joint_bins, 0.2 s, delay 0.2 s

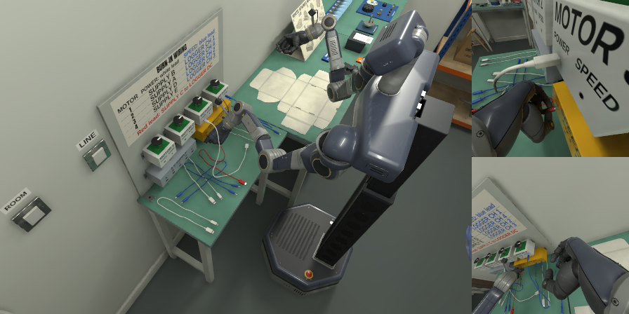R joints 53 44 -12 93 69 -104 41, 488 -324 373, 11 87 -48, 93 -26 -25, 6, tips 17 32 106, 18 63 108, 6 43 74, -10 40 66, -21 39 60. L joints -18 46 -27 42 -23 -83 144, 641 66 78, 55 -11 -83, 0 -99 13, 0, tips 12 -37 105, 18 -55 110, 7 -45 62, -10 -43 56, -22 -42 51. Torso joints 666. Base. Camera 70 819 1216, 28 -51 -81, -86 -51 2

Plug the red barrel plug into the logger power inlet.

128 128 128 128 128 128 128 18 128 128 128 128 128 128 128 128 128 128 128 128 128 128 128 128 129 128 125 128 129 128 0 128 128 128 128 128 128 128 128 128 128 128 128 128 128 128 128 128 128 128
